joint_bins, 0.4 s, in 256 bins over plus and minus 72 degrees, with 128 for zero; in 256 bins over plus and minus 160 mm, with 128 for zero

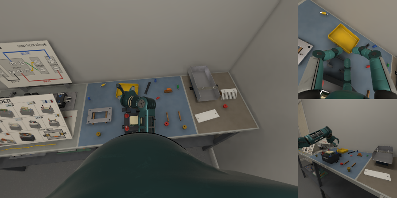R joints 9 3 107 51 -76 66, 554 35 1005, 73 5 -68, 2 -100 -5, 31, tips 0 -24 152, 21 12 152, -21 12 152. Torso joints 809. Base. Camera 97 -11 1688, 51 -8 -86, -16 -99 0

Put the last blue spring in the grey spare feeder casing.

126 138 124 95 101 75 54 128 128 128 128 128 128 128 128 128 128 128 128 128
